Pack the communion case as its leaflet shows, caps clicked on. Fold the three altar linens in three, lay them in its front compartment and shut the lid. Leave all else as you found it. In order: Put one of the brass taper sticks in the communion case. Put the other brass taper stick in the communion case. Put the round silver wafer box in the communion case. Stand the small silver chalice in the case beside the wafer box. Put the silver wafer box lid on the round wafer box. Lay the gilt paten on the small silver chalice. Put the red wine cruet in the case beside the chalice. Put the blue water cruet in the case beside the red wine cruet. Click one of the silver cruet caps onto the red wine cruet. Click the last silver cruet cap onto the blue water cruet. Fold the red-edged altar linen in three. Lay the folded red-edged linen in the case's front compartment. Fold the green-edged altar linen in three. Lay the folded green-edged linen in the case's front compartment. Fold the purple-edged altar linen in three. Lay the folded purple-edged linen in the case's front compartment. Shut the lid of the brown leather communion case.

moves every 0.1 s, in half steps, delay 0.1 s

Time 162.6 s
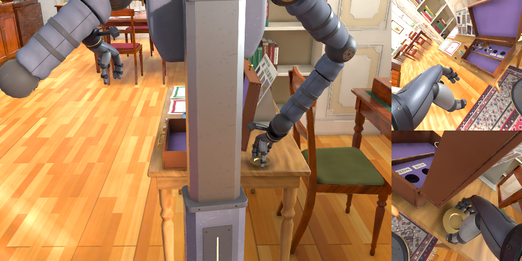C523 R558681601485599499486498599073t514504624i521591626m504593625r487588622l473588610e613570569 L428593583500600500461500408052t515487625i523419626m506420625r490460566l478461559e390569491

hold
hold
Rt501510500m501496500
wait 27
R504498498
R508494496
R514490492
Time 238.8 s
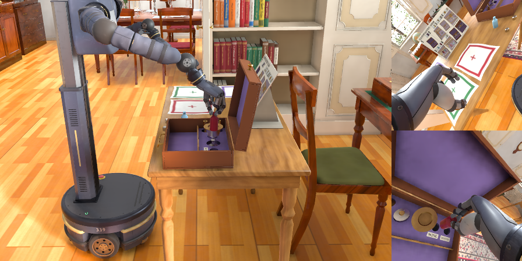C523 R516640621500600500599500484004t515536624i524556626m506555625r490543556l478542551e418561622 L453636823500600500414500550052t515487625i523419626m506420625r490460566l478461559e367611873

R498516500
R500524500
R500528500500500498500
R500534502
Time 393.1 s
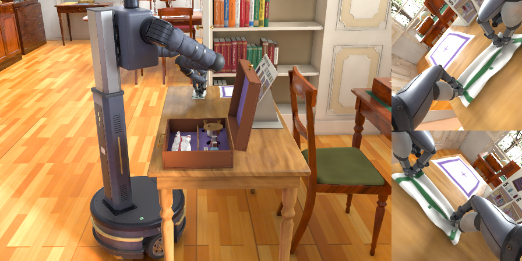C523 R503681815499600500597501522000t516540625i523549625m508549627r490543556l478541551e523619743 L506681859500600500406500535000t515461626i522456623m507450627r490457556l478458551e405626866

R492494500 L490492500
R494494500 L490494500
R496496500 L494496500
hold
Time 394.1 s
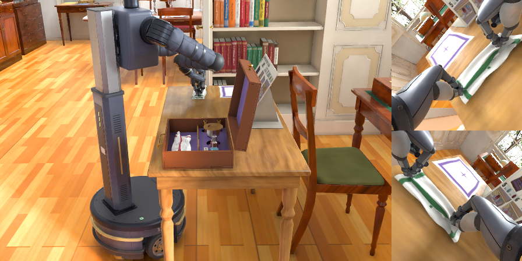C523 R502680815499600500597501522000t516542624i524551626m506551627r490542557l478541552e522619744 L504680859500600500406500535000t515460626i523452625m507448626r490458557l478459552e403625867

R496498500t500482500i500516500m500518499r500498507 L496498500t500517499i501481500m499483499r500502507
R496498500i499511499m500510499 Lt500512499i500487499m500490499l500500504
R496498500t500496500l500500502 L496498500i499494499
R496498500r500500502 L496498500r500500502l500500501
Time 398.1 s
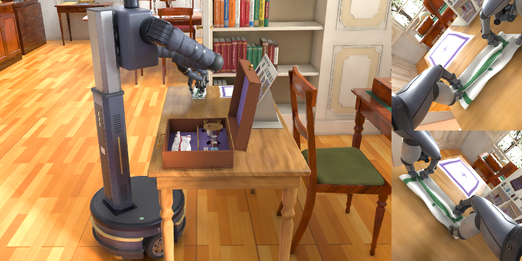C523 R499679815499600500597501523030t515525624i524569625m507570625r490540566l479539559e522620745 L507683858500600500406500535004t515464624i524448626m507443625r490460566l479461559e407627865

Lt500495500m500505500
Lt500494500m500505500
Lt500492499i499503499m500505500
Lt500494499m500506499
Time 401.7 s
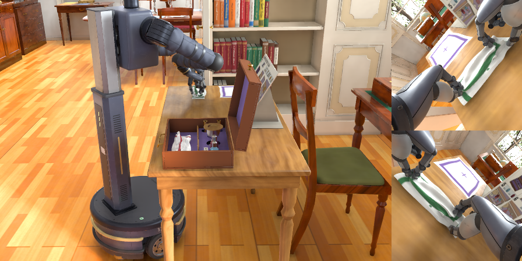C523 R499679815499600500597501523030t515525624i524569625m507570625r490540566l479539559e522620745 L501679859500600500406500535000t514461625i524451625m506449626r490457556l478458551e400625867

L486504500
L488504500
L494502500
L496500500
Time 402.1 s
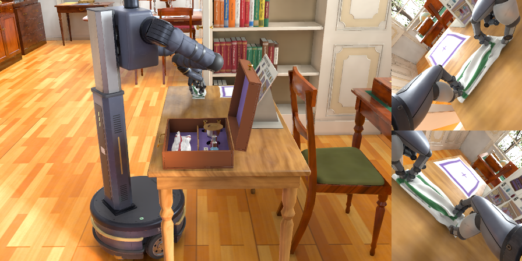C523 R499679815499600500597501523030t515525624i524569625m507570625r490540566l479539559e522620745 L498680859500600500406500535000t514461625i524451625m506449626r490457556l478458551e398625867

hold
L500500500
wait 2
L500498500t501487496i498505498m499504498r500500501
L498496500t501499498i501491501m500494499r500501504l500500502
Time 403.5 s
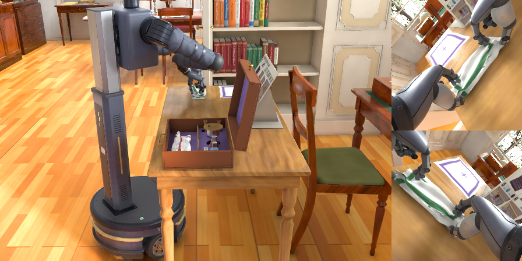C523 R499679815499600500597501523030t515525624i524569625m507570625r490540566l479539559e522620745 L497679859500600500406500535037t515479624i524428626m506428625r490459565l479461560e397624868

L498494500r500501501
L498496500
hold
hold
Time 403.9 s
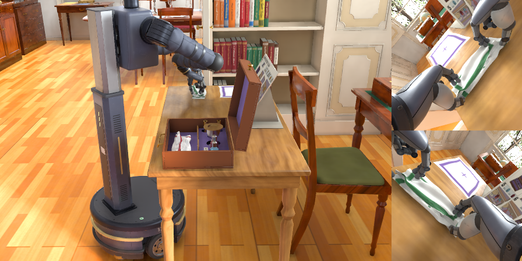C523 R499679815499600500597501523030t515525624i524569625m507570625r490540566l479539559e522620745 L497678859500600500406500535037t515479624i524428626m506428625r490460566l479461560e396624868

R500500500500498500500t500495500i500504500m500504500 L500498500500502500500t500504500i500496500m500496500
R500498500500494500500t500492500i500508500m500507500 L500498500500506500500
R502494498500488500500 L502496500500510500500
R502492498500484498500 L502494500500514500500
R502490498500478498500i500501500 L502492500500520500500
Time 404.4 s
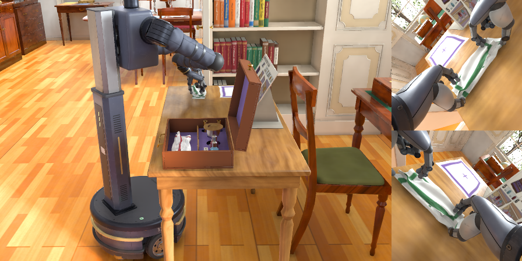C523 R499678815499600500596501529044t515517624i524577625m507576625r490540566l479539559e523618743 L497677859500600500408500540044t515483624i524424626m506424625r490460566l479461560e398623869

R504486500500472500500e524476486 L504492500500526498500
R504488500502470500500e526472482 L504492498500528498500
R504492498502468500500 L506494498500530500500
R506496498500466500500 L506496496500532500500
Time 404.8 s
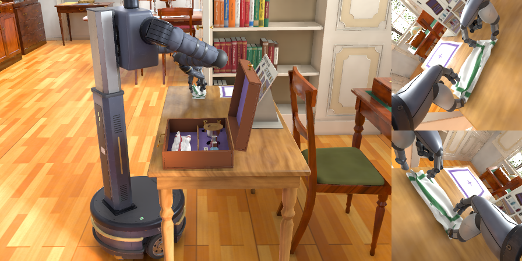C523 R500676815500600501588500548045t515517624i524577625m507577625r490540566l479539559e528613739 L498675859501600500418501557044t515483624i524424626m506424625r490460566l479461560e402623869

R506498500500464500500 L506498496500532500500
R506498500500464500500 L506500494500532500500
R506498500500466500500 L504500494500532500500
R506498500500466500500e520474480 L504500494500530500500
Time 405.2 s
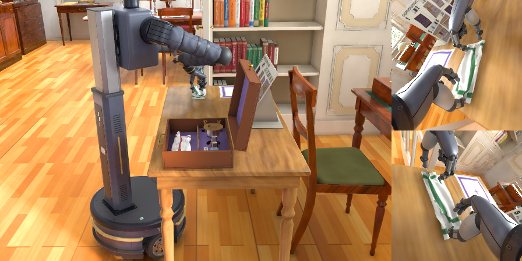C523 R501676815500600500571500570045t515517624i524577625m507577625r490540566l479539559e532609734 L499675858501600500435501576044t515483624i524424626m506424625r490460566l479461560e408622868

R504498500500466500500 L506498496500530500500
R506498500500466500500 L506500494500532502500
R506500500500466502500 L504500494500532502500
R506504500502466502500 L504504496500532500500
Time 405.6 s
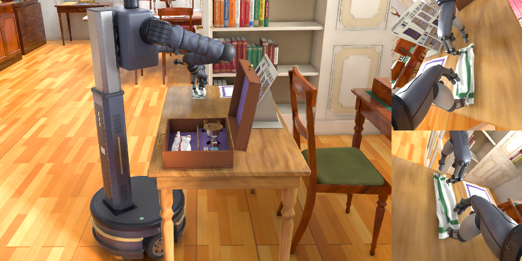C523 R502675815500600500551500586045t515517624i524577625m507577625r490540566l479539559e536604730 L500675856501600500455501589044t515483624i524424626m506424625r490460566l479461560e416621867

R504506500502466500500e512476486 L504506496500532500500
R504506502500466500500 L502508496500530500500
R502506502500466500500 L502506496500530500500
R502506502500468500500 L502506496500530500500
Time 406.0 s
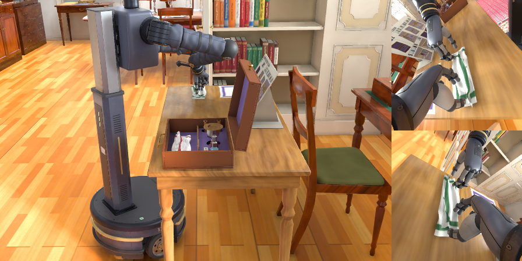C523 R503677815500600500526500596045t515517624i524577625m507577625r490540566l479539559e538599727 L501677856501600499477501597044t515483624i524424626m506424625r490460566l479461560e424620865

R504506502500470500500 L502506496502526500500
R504504500500476500500 L502506496502522500500
R502502500500482500500 L502502498500516500500
R500502500500488500500 L500502498500510500500
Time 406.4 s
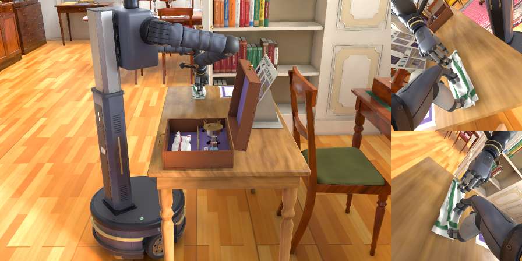C523 R504678816500600500506500600045t515517624i524577625m507577625r490540566l479539559e539595728 L501678855501600500496500600044t515483624i524424626m506424625r490460566l479461560e429619863

R500502500500492502500 L500502500500506502500
L500500500500504502500
hold
hold
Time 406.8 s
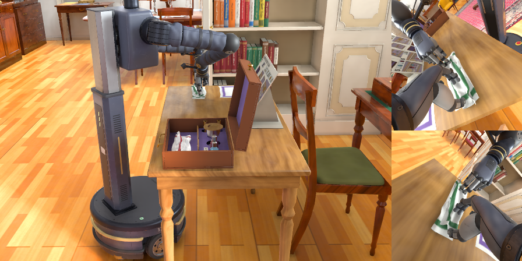C523 R504678816499600500501500600045t515517624i524577625m507577625r490540566l479539559e539594728 L501678855500600500500500600044t515483624i524424626m506424625r490460566l479461560e430619863

R504506506 L500506500
R510512510 L500512500
R508514506 L500516500
R502514502 L500516500
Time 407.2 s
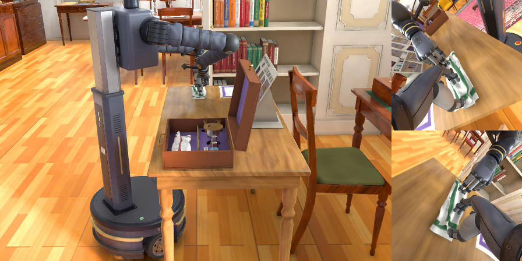C523 R506680817499600500501500600045t515517624i524577625m507577625r490540566l479539559e539595729 L501680855500600500500500600044t515483624i524424626m506424625r490460566l479461560e431620862

R498512500 L500512498
R500508500 L500508498
R500506500 L498506500
hold
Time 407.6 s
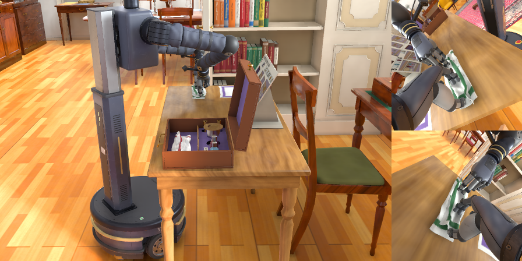C523 R506682817499600500501500600045t515517624i524577625m507577625r490540566l479539559e538597729 L501682855500600500500500600044t515483624i524424626m506424625r490460566l479461560e431620861

L500500500
R500498500
hold
R500504500 L500504500
R500508500 L500510500
L500510500
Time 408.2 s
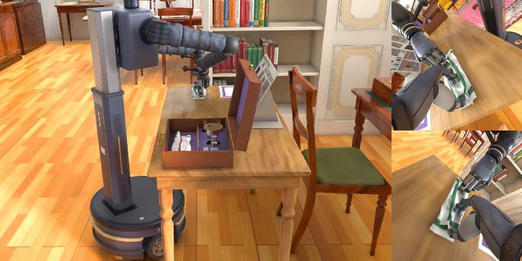C523 R505683817499600500501500600045t515517624i524577625m507577625r490540566l479539559e538597729 L501683855500600500500500600044t515483624i524424626m506424625r490460566l479461560e431621861

R500502500 L500508500
R500504500 Li500499500m500499500
R500506500
hold
hold
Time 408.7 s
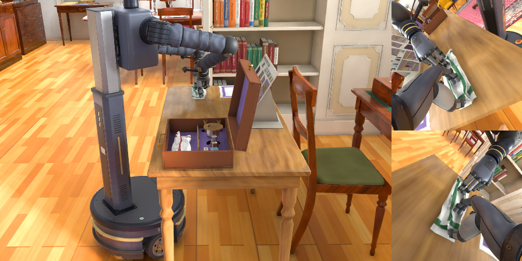C523 R505683817500600500501500600045t515517624i524577625m506577625r490540566l479539559e538597729 L501683855500600500500500600045t515483625i524424625m506423625r490460566l479461560e432621861

Rt500501500
Rm499501501 Lt500500501
hold
R502506500 Li500498500
L500508500500500500500
Rt501505500i500496500m500496500 Lt500495500i500504500m500504500
R502508502m500495500 Lt500494499m500505500
R502508504i500495500 L500508496i500505500m500505500
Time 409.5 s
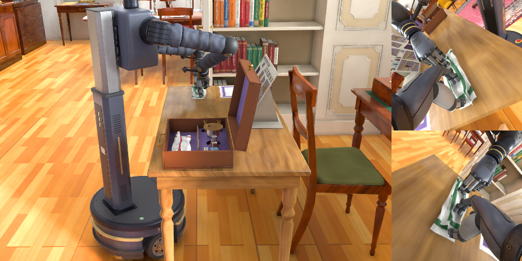C523 R505683817500600501501499600041t515518624i524574625m506574625r490540566l479539559e538598730 L502683855501600500500500600041t515482625i524425625m506426625r490460566l479461560e431621861

R502506504t500505500i500496500m500495500 L500508494t500495500i500505500m500505500
R502506504i500496500m501495500 L498506496t500496500i500505500m500505500
R502508506t500505500i500496500m501495500 L498506496t500496500i500505500m500505500
R502508506t500505500i500495500m500495500 L500508496t500495500i500505500m500505500
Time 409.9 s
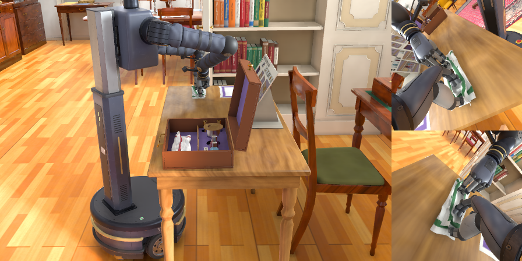C523 R505683818499600500501500600033t515521625i524570625m507569625r490540566l479539559e538597731 L501683853501600500500500600031t515478624i524430625m506432625r490460566l479461560e431621861

R502508506t500506500i500495500m500495500 L500508496t500495500i500505500m500505500
R500508506t500506500i500495500m500495500 L500508494t500495500i500506500m500505500
R500508506t500506500i500495500m500495500 L498508496t501495500i500506500m500505500
R502508506t501507500i500495500m500495500 L498508498t501494500i500506500m500505500
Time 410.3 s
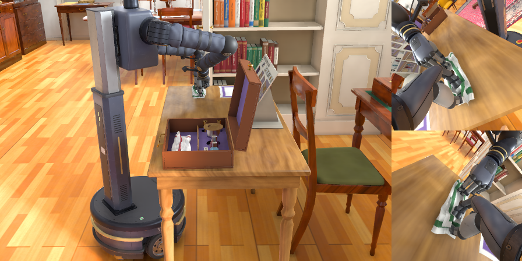C523 R505683820499600500501500600023t514525625i524564625m507563625r490540566l479539559e537597732 L501683852501600500500500600021t514473625i524436626m506438625r490460566l479461560e431622861

R502508506t501507500i500495500m500495500 L498510498t501494500i500506500m500505500
R502508506t501507500i500494500m500495500 L498510496t500494500i500507500m500505500
R502510506t500507500i500494500m500495500 L498510496t500494500i500507500m500506500
R500510506t500508499i500493499m500494499 L498510498t500493499i500508499m500506499
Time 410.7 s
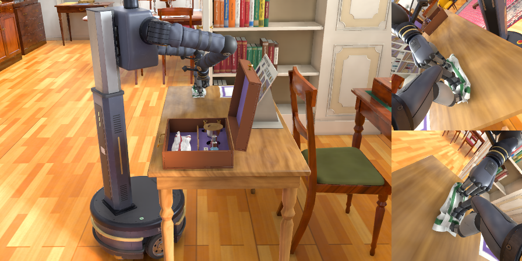C523 R505683821499600500501500600013t515530626i524559626m507557626r490540566l479539559e537597733 L501683851501600500500500600011t515468625i524442627m506444626r490460566l479461560e430622861

R500510506t500503499i499493499m500494500 L498510498t500492499i499509499m500506499
R502510506i499493499m500494500 L498510496t500492499i499508498m500506499
R502510506i499494499m500495500 L498510496i499504499m500506500
Ri500494499m500494499 L500510496t501495499i499504499m500502499
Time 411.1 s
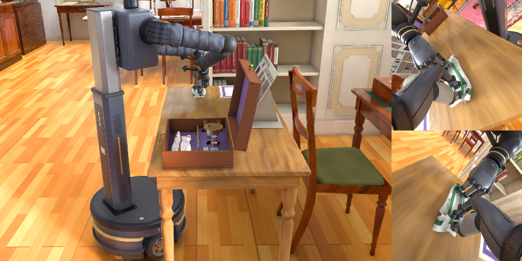C523 R505683822500600500501500600006t514530625i524552626m507551626r490540566l479539559e537597734 L501683850501600500500500600002t514467626i524450625m507449626r490460566l479461560e430622861

R502508500i500495499 Lt501489497i499505499m499504498r500500499l500500499
Rt501508498i499498499m499498499 Lt502484495i499507497m499506496r500500497l501500497
Rt501513497i498497499m499496498r500500498l500500498 Lt502483495i498508497
R502508500t502516496i498496498m499495497r500500497l501500497 Lr500500497l501499497
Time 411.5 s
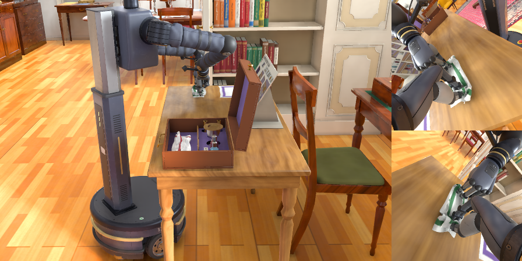C523 R505683823500600501501499600002t515533624i524550625m506549625r490540566l479539559e537597734 L502683849501600500500500600000t514466625i524452625m506449626r490460563l479461557e430622861

Rr500500497 Lr500500497l501500497
R502510500i499495498m499494497r500500497l501501497 Lr500500497l500500498
Rr500500497 Lr500500497l500500498
Rr500500497l500500498 Lr500499497l500500498
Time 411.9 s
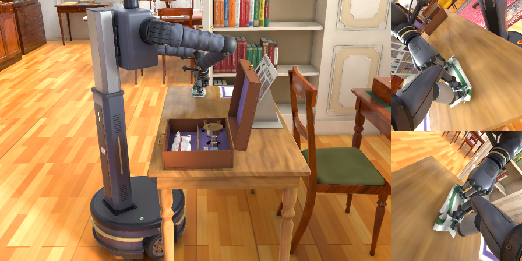C523 R505683823500600501501499600000t515534624i524550625m506549625r490540562l479540555e536597734 L502683849501600500500500600000t514466625i524452625m507449626r490460560l479461554e430622861

Rr500500497l500500498 Ll500499498
Rl500500498 Lr500499498l500499498
Rr500501497l500501498
R502506498l500501498 L498508500r499499499l500499499
R502504498 L498504500
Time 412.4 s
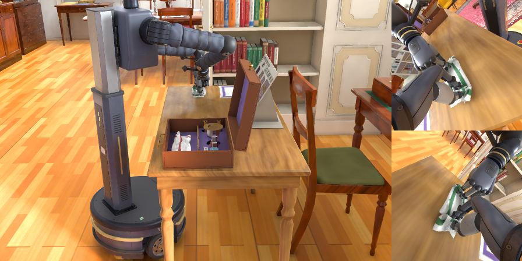C523 R505683823500600501501499600000t515534624i524550625m506549625r491540558l479540552e537597734 L502683849501600500500500600000t514466625i524452625m507449626r490459557l479460552e430622861

R502496498r499501499l500501499 L500498500r500499499l500499499
R502488498 L500490500r500499499
R502480500r499501499 L498478500r500498499
R500472498r500502499 L498470500
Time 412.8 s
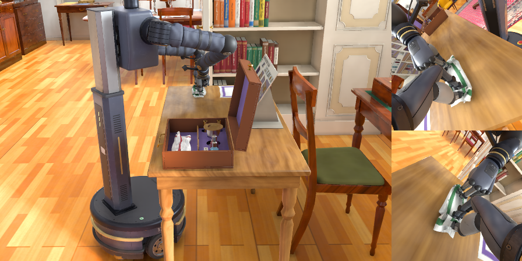C523 R506682823499600500501500600000t515535624i524550625m506550626r490541557l478542551e537596734 L502682849500600500500500600000t514465625i524452625m507449626r490458556l478458551e429622861

R496468496 L496468498
R494466494 L494468496
R494470492 L492470494
R494472492 L492472492
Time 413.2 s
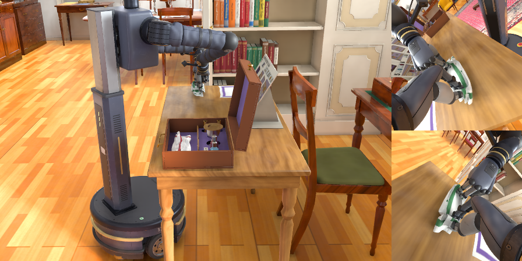C523 R505674822499600501501499600000t515535624i524550625m506550626r490543556l478542551e539592732 L501675848501600500500500600000t514465625i524452625m507449626r490457556l478458551e427620863

R492478492 L492478492
R492484492 L494484494
R496490496e502486500 L496490496
R500494498 L498494498
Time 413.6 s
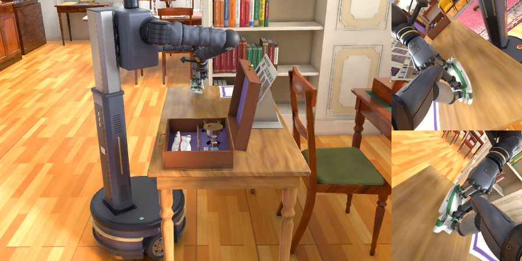C523 R503670820499600501501499600000t515535624i524550625m506550626r490543556l478542551e539589731 L499670847501600500500500600000t514465625i524452625m507449626r490457556l478458551e425620865

R500496498
hold
hold
hold
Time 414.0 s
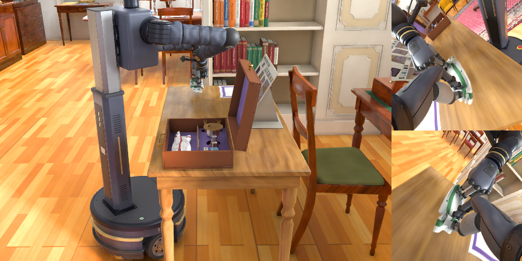C523 R503669820499600500501500600000t515535624i524550625m506550626r490543556l478542551e539588731 L499670847500600500500500600000t514465625i524452625m507449626r490457556l478458551e425620865

R498498498 L498494498
R496492496 L496490496
R494482492500498498500 L492482494500498500500
R490472488500496500500 L486474488500496500500
R488464484500494500500 L482464484500494500500
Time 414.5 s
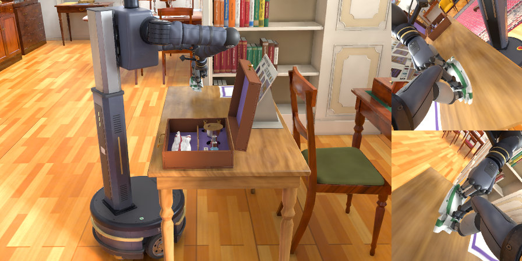C523 R502667819500600500500500600000t515535624i524550625m506550626r490543556l478542551e540586730 L498666846500600500499500600000t514465625i524452625m507449626r490457556l478458551e423619866

R486458480500492500500 L478458480500494500500
R486456476500490500500 L476456476500490500500
R486458474500486500500 L474460472500486500500
R486464472498482500500 L472464468500482500500
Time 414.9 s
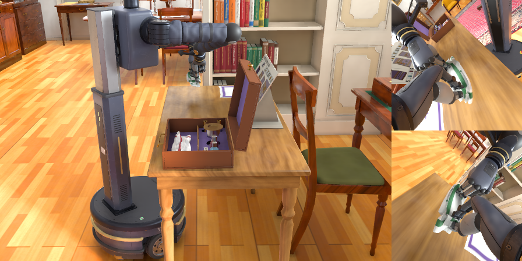C523 R499657814500600501493499600000t515535624i524550625m506550626r490543556l478542551e541579726 L493658841501600500493500600000t514465625i524452625m507449626r490457556l478458551e416619869

R488470470498480500500e504454482 L470468464498480500500e460494515
R490474472500480500500e502458482 L472474466498480500500
R492476474500482500500e500462484 L474478470500480500500
R494482478500484500500 L480482474500484502500
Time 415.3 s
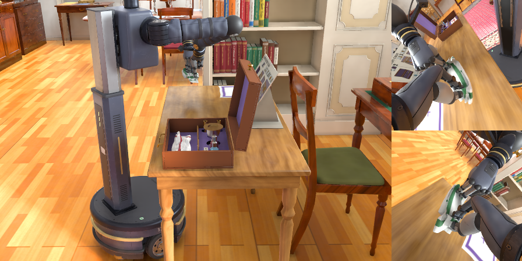C523 R497651808500600501479499598000t515535624i524550625m506550626r490543556l478542551e542570722 L486651834501600500478500598000t514465625i524452625m507449626r490457556l478458551e408618871

R496486484500488500500 L484486480498488502500
R496490490498492502500 L490490486498492500500
R498494494498494502500 L494494492500496500500
L496498498500498500500
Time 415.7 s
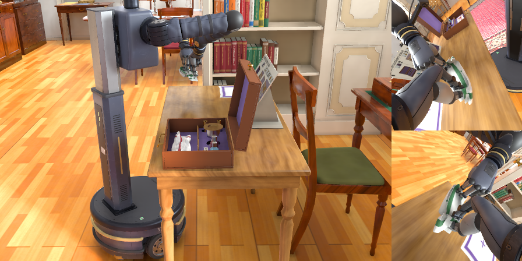C523 R495648805499600500471499596000t515535624i524550625m506550626r490543556l478542551e542566720 L483648829501600500470501595000t514465625i524452625m507449626r490457556l478458551e405618872

hold
hold
hold
B500500499
B500500493
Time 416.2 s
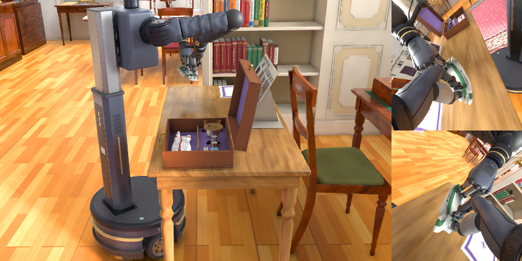C523 R495648805499600500470499595000t515535624i524550625m506550626r490543556l478542551e542566720 L483648829501600500469501595000t514465625i524452625m507449626r490457556l478458551e405618872

R500500498 B500500484
B500500475
L502500498 B500500467
L502500498 B500500460
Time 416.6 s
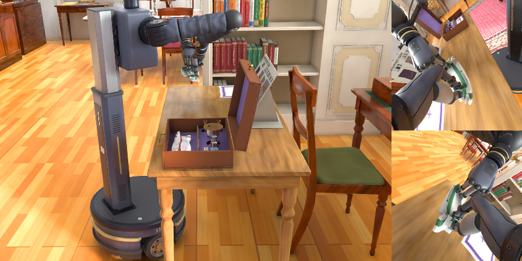C523 R499648799499600500477500597000t515535624i524550625m506550626r490543556l478542551e540566711 L489648824501600499476501597000t514465625i524452625m507449626r490457556l478458551e414618872

B500500453
R500500498 B500500446
L500500498 B500500440
B500500435
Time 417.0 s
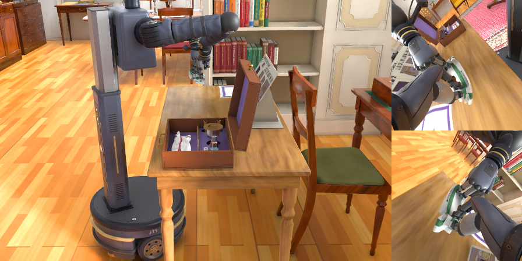C523 R507648785499600500493500600000t515535624i524550625m506550626r490543556l478542551e533566691 L501648811500600499492501600000t514465625i524452625m507449626r490457556l478458551e434618871

B500500430
R500500498 L500498500 B500500426
B500500423
B500500421
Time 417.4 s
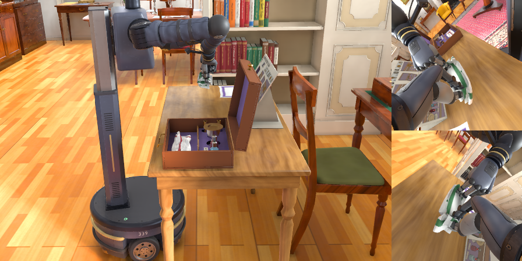C523 R514648763500600501515500599000t515535624i524550625m506550626r490543556l478542551e518566666 L514648790500600499515501599000t514465625i524452625m507449626r490457556l478458551e462618863

B500500419
B500500419
B500500419
B500500420
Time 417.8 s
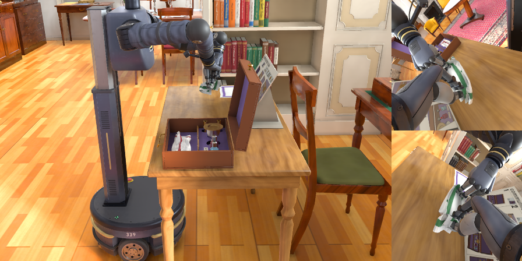C523 R515648737500600501539499592000t515535624i524550625m506550626r490543556l478542551e495566643 L522648764500600499538501592000t514465625i524452625m507449626r490457556l478458551e490618847

B500500421
B500500424
B500500428
B500500433
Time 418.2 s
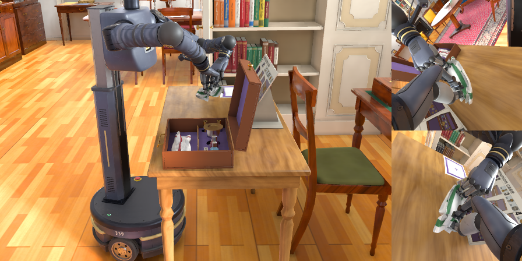C523 R511648714500600501559499581000t515535624i524550625m506550626r490543556l478542551e470566627 L523648738500600499559501581000t514465625i524452625m507449626r490457556l478458551e512618827

B500500438
B500500443
B500500450
B500500457
